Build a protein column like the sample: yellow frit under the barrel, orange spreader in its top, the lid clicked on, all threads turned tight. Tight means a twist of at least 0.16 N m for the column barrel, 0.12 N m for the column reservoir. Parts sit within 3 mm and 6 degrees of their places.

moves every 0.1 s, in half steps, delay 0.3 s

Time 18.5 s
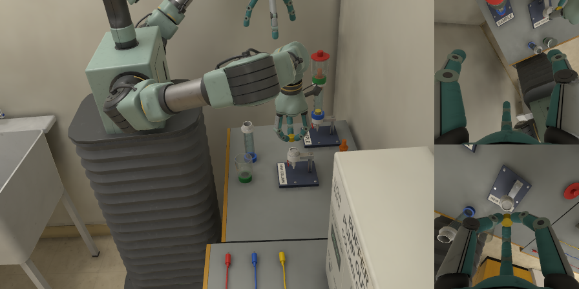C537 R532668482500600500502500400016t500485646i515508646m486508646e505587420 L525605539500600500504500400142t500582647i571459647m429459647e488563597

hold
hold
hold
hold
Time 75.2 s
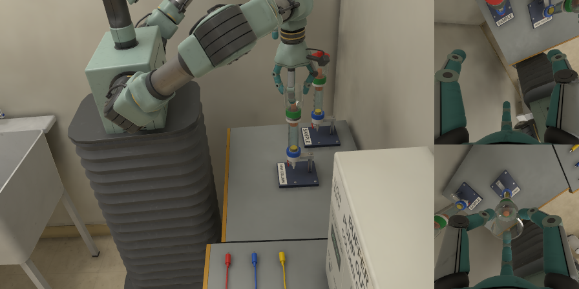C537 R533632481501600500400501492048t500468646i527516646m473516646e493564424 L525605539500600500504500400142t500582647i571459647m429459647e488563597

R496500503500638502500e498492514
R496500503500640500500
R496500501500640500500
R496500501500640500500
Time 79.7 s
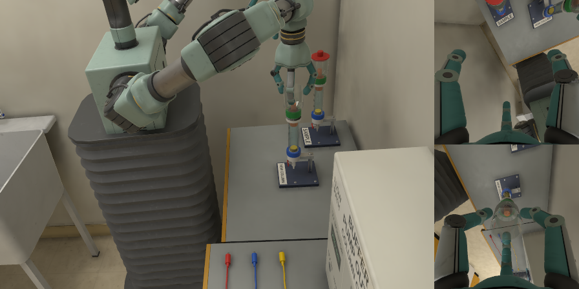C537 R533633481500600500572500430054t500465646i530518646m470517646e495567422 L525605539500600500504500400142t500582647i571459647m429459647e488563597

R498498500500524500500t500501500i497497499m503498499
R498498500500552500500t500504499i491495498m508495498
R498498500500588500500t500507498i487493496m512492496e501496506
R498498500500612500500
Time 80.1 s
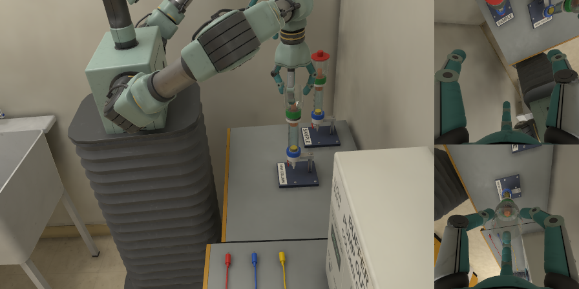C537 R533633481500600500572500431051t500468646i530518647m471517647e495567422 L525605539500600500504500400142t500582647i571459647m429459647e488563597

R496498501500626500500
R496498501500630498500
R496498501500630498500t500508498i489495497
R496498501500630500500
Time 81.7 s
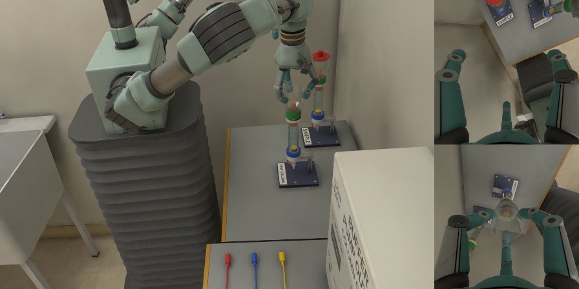C537 R533633481500600500413500550048t500468646i528516646m472515646e493563424 L525605539500600500504500400142t500582647i571459647m429459647e488563597

R496498501500632500500e498492512
R496498501500630500500
R496498501500630500500
R496498501500628500500
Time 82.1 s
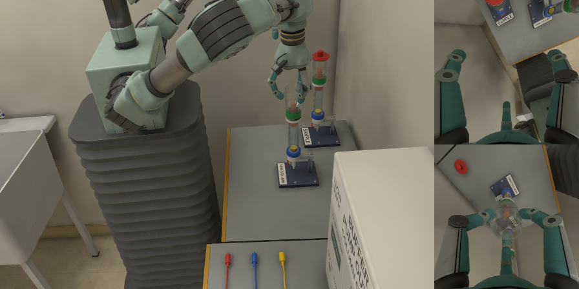C537 R533633481500600500463500593048t500468646i528516646m472515646e492562425 L525605539500600500504500400142t500582647i571459647m429459647e488563597

R496498501502614500500
R496498501502594500500
R496498501502560500500
R496498501500530500500
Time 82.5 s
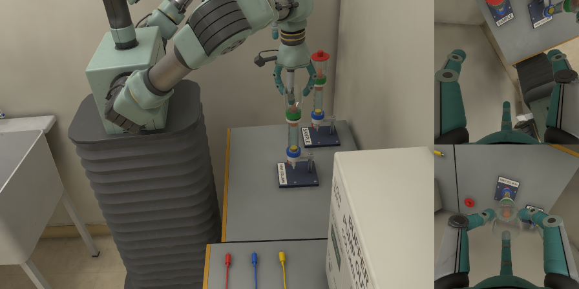C537 R533633481500600499544500590048t500468646i528516646m472515646e491560426 L525605539500600500504500400142t500582647i571459647m429459647e488563597

hold
hold
Rt500508497i490494497m511493496
Rt500506498i493496498m508495498
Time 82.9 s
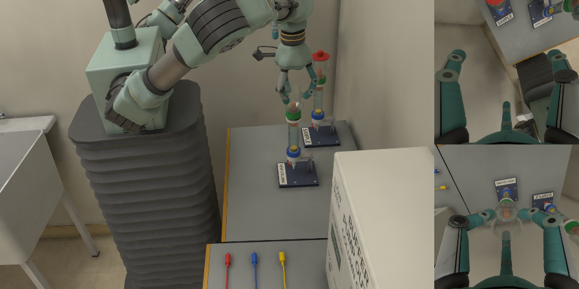C537 R533633481500600500566500575048t500468646i528517646m472515646e491560427 L525605539500600500504500400142t500582647i571459647m429459647e488563597

Rt500502499i498499499m503498499
R496498501500494500500t500499500i501500500m500501500
R496498501500472500500t500498500i502501500m498501500
R496498501500442500500t500497500i503501500m498502500
R498498502500406500500t500496500i504502500m497502500
R498498500500380500500t500495500i504502500m496503500e510510500
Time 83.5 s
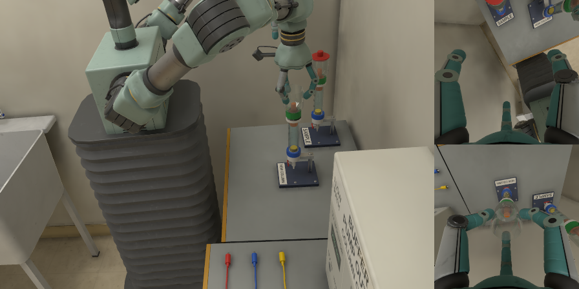C537 R533633481500600500563500577052t500467646i529517646m470516647e491560426 L525605539500600500504500400142t500582647i571459647m429459647e488563597

R498498500500366500500m497502500
R498498500500360500500i502501500
R496498501500358500500
R496496501500356500500m500501500
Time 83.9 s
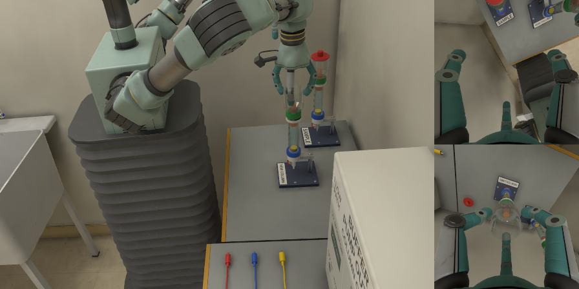C537 R533633481500600500507500600061t500462646i533519647m466519647e491561426 L525605539500600500504500400142t500582647i571459647m429459647e488563597

R496496499500358500500
R498498500500358500500
R498498500500358500500
R498498500500358500500
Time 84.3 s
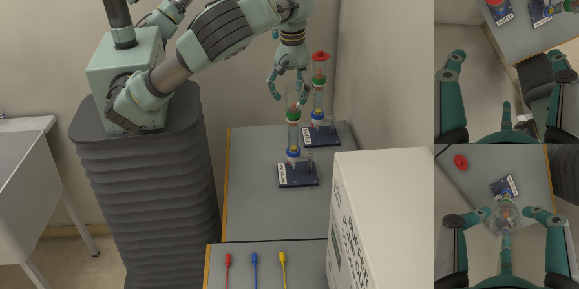C537 R533633481500600500438500579062t500461646i534520647m466519647e492563425 L525605539500600500504500400142t500582647i571459647m429459647e488563597

R498498500500356500500e506506501
R496498501500358500500
R496498501500358500500
R496496501500358500500
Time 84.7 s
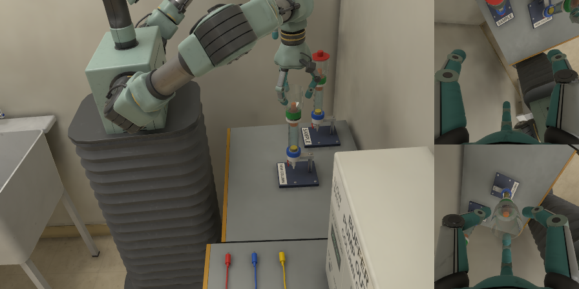C537 R533633481500600500400500508062t500461646i534520647m466520647e493564424 L525605539500600500504500400142t500582647i571459647m429459647e488563597

R498498500500356500500
R498498500502356500500
R498498500502358500500
R496498501500358500500
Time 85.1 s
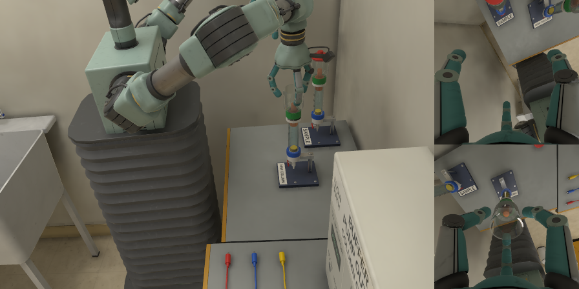C537 R533633481500600499435499424062t500461646i534520647m466520647e494566423 L525605539500600500504500400142t500582647i571459647m429459647e488563597

R496496501500358500500e503502504
R496498501500360500500
R498498500500376500500
R498498500500398500500t500504500i497498500m504498500
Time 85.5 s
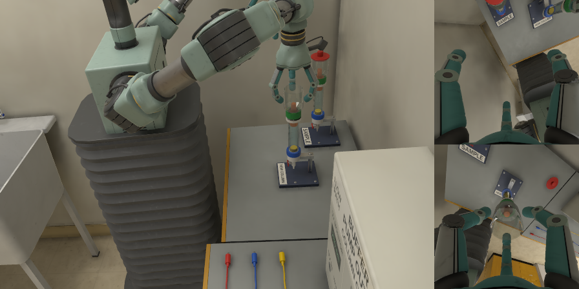C537 R533633481500600500502500400062t500461646i534520647m466520647e495567422 L525605539500600500504500400142t500582647i571459647m429459647e488563597

R498498500500436500500i496497500m505497500
R498498500500468500500t500504500
R498498500500488500500t500504500i496498500m505497500
Rt500504500i496498500m505497500
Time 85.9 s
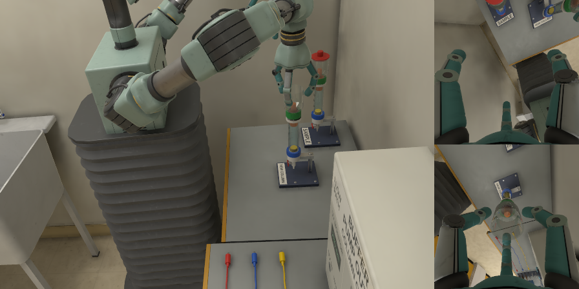C537 R533633481500600500569500428057t500464646i532519647m468518647e495567422 L525605539500600500504500400142t500582647i571459647m429459647e488563597

Rt500504500i496498500m501500500
R496496501500504500500t500501500i498499500m503499499
R496498501500524500500t500504499i494497498m507496498
R496498501500552500500t500507498i490494496m512493496
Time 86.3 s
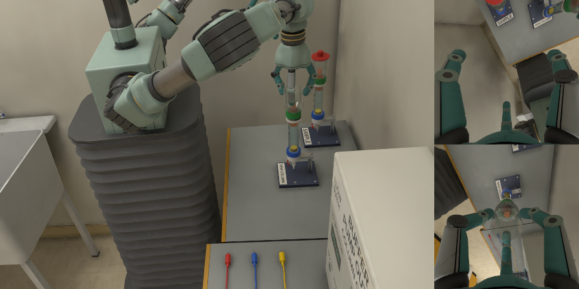C537 R533633481500600500573500432051t500467647i529517647m471517647e495567422 L525605539500600500504500400142t500582647i571459647m429459647e488563597

R496498501500586498500t500508497i488493495m513492495
R496498501500610498500i489494496
R496496501500624498500e499496506
R496496501500630500500m511493496
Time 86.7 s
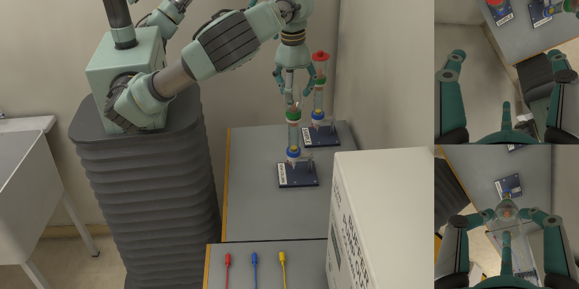C537 R533633481500600500555500416049t500468646i528516646m472516647e495567422 L525605539500600500504500400142t500582647i571459647m429459647e488563597

R496496501500632500500
R498496500500632500500
R496496501500632500500
R496496501500630500500e501494508
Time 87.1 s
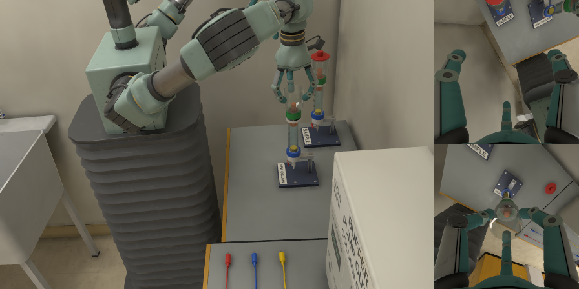C537 R533633481500600500484500401048t500468646i529516646m472516646e494566423 L525605539500600500504500400142t500582647i571459647m429459647e488563597

R496498501500630500500
R496498501500630498500
R496498501500632498500
R496496501500632500500
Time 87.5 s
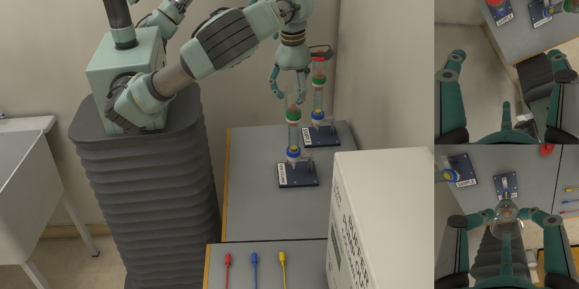C537 R533634481500600500420500440049t500468646i529516646m472516646e494565423 L525605539500600500504500400142t500582647i571459647m429459647e488563597

R498496500500632500500
R498496500500632500500e500492512
R496498501500632500500
R496498501500632500500
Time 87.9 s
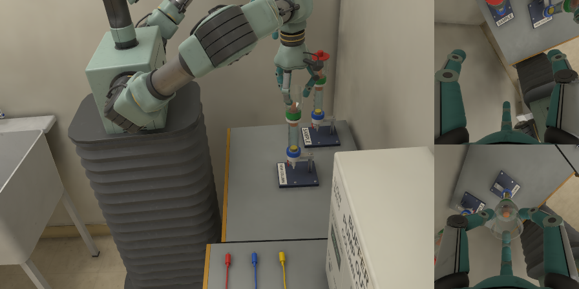C537 R533634481500600500401500512049t500467646i528515646m472515646e494565423 L525605539500600500504500400142t500582647i571459647m429459647e488563597

R496496501500630500500
R496496501500630500500
R496496501500630500500
R496498501500632500500e496490513
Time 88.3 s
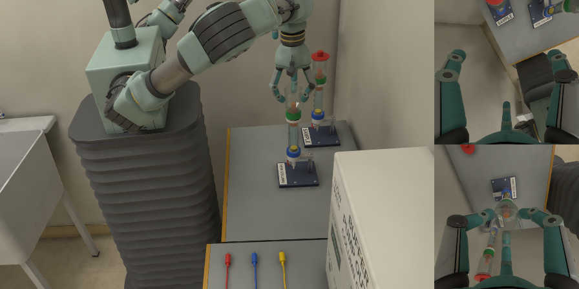C537 R533634481500600500437500578048t500467646i528515646m472515646e493563424 L525605539500600500504500400142t500582647i571459647m429459647e488563597

R496498501500632500500
R496496501500630500500
R496496501500614500500
R496496501500594500500
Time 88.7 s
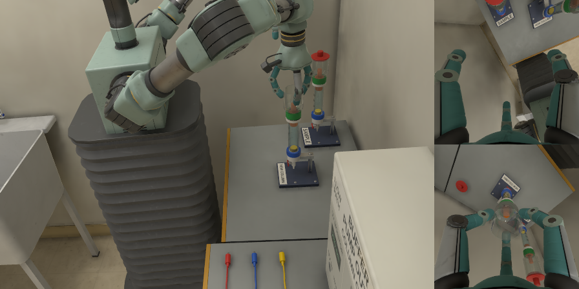C537 R533634481500600500499500600048t500467646i528516646m472515646e492562425 L525605539500600500504500400142t500582647i571459647m429459647e488563597

R496496501500558500500
hold
R496496501500508500500
hold
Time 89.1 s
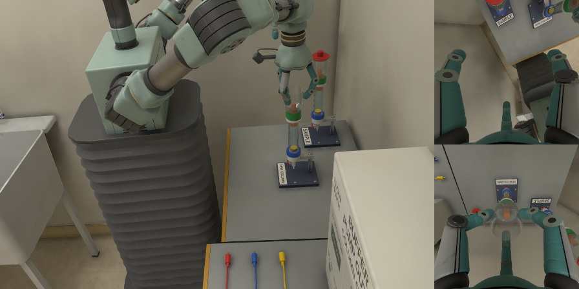C537 R533634481500600500560500580048t500468646i528516646m472515646e491560426 L525605539500600500504500400142t500582647i571459647m429459647e488563597

hold
Rt500506499i492497498m509496498
R496496501500494500500t500502499i497499499m503499499
R496496501500472500500t500499500i501500500m499500500
R496496501500444500500t500498500i502501500m498501500
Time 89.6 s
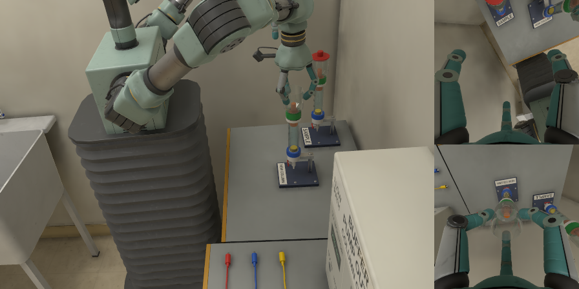C537 R533634481500600500565500576049t500468646i528516646m472515646e491560427 L525605539500600500504500400142t500582647i571459647m429459647e488563597

R496498501500408500500t500497500i503501500m498502500
R496498501500382500500t500495500i504502500m497502500
R498500500500368500500i504502500m496503500
R498498500500362500500i503502500
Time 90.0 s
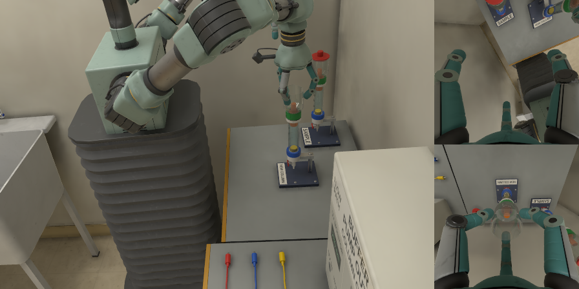C537 R533634481500600500550500587052t500466646i529517646m469516647e491560426 L525605539500600500504500400142t500582647i571459647m429459647e488563597

R498498500500362500500
R496498501500360500500t500499500
R496498501500360500500e508508499
R496498501500360500500
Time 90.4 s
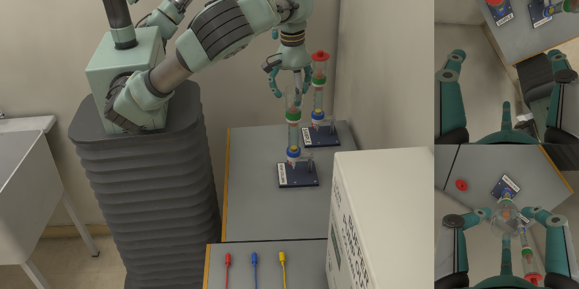C537 R533634481500600500476500597061t500461646i533519646m466519647e492562425 L525605539500600500504500400142t500582647i571459647m429459647e488563597

R498496500500360500500
R498498500500360500500
R498498500500360500500
R498498500500360500500
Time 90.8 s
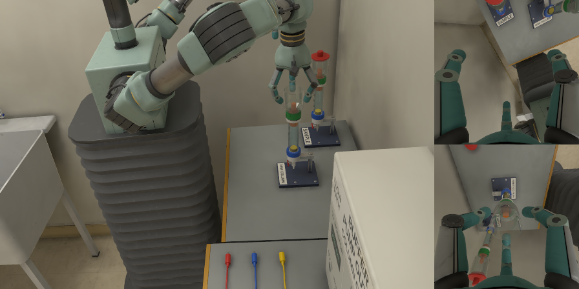C537 R533634481500600500408500540063t500461646i534519646m465519647e493564424 L525605539500600500504500400142t500582647i571459647m429459647e488563597

R498498500500360500500
R496496501500362500500
R496498501500362500500e502504502
R496498501500362500500
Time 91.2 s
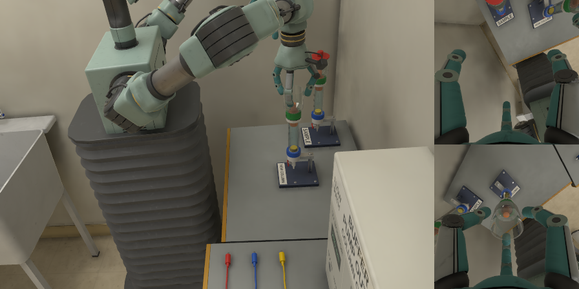C537 R533634481500600500405500470063t500461646i534519646m465519647e494565423 L525605539500600500504500400142t500582647i571459647m429459647e488563597

R498498500500360500500
R498496500500360500500
R498496500500360500500
R498498498500360500500
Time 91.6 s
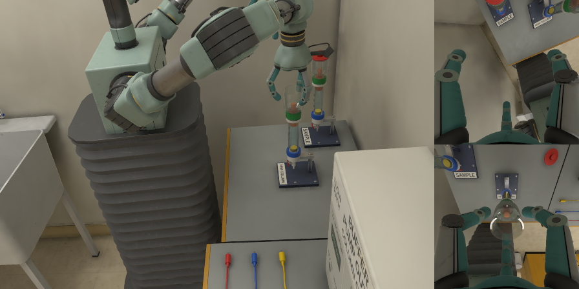C537 R533634481500600500465500406063t500461646i534519646m465519647e494566423 L525605539500600500504500400142t500582647i571459647m429459647e488563597

R496498499500360500500
R496498499500360500500
R496498501500360500500
R498498500500364500500
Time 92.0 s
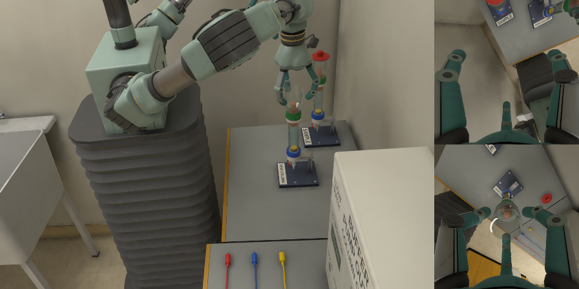C537 R533634481500600500545500411063t500461646i534519646m465519647e495567422 L525605539500600500504500400142t500582647i571459647m429459647e488563597

R498498502500378500500e503502506
R498496502500400500500t500503501i497498501m504498500
R496496501500436500500t500504501i496498501m505498500
R496496501500468500500t500504500i496498500m505498500
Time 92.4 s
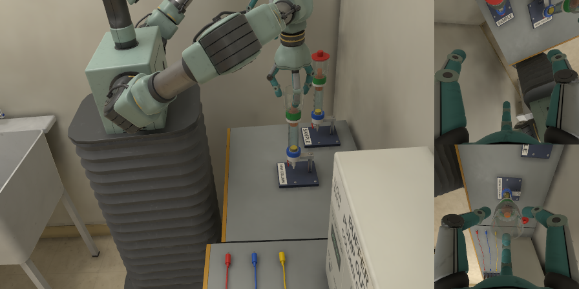C537 R533634481500600500595500469063t500461646i534519646m465519647e495568422 L525605539500600500504500400142t500582647i571459647m429459647e488563597

Rt500505500i495497500m505498500
R498498500500496500500t500506500i495497500m505497500
Ri495497500m502499500
R498498500500502500500t500502500i499500500m500500499
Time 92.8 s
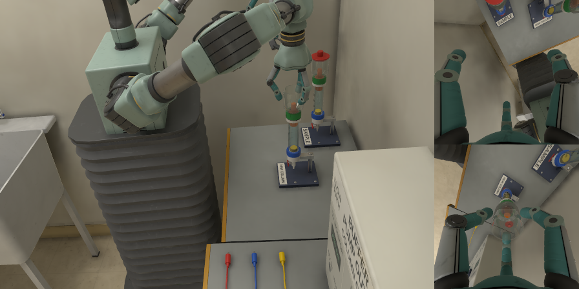C537 R533634481500600500600500497054t500465647i530518647m470517647e495568422 L525605539500600500504500400142t500582647i571459647m429459647e488563597

R496498501500526500500t500503499i494497498m506497498
R496500501500556500500t500507497i490494496m511494496
R498500500500590500500t500509497i487492495m514492496
R498498500500616500500i487493495m513493496
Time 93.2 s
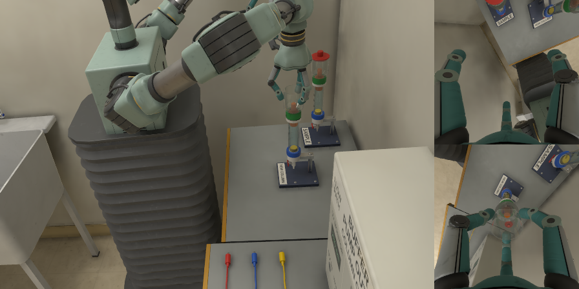C537 R533634481500600500600500498050t500468647i529516647m471517647e495568422 L525605539500600500504500400142t500582647i571459647m429459647e488563597

R496498501500630500500m512493496
R496498501500636500500e501496506
R496498501500638500500
R496498501500638500500
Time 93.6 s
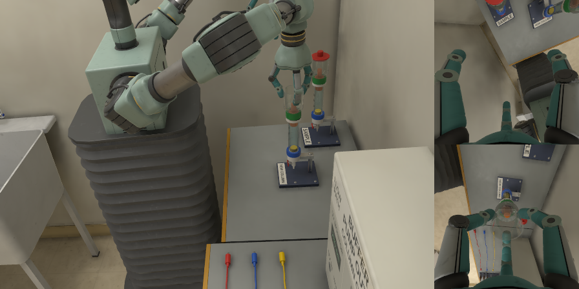C537 R533634481500600500585500448047t500469646i528515647m472516646e495568422 L525605539500600500504500400142t500582647i571459647m429459647e488563597

R496498501500638500500
R496498501500636500500
R496498501500638500500
R496498501500638500500
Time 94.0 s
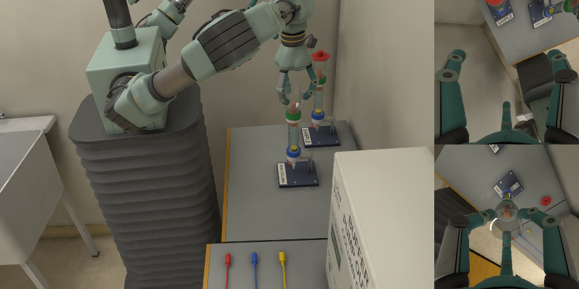C537 R533634481500600500512500401047t500469646i528515647m472516646e495567422 L525605539500600500504500400142t500582647i571459647m429459647e488563597

R496498501500638500500e499494508
R496498501500636500500
R496498501498636500500
R496498501498638500500
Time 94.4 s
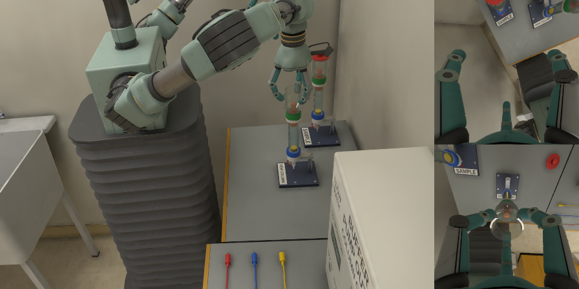C537 R533634481500600500445500416047t500469646i528515647m473516646e495567422 L525605539500600500504500400142t500582647i571459647m429459647e488563597

R496498501500638500500t500509497i487495496
R496498501500638500500
R496498501500638500500
R496498501500638500500e500492510
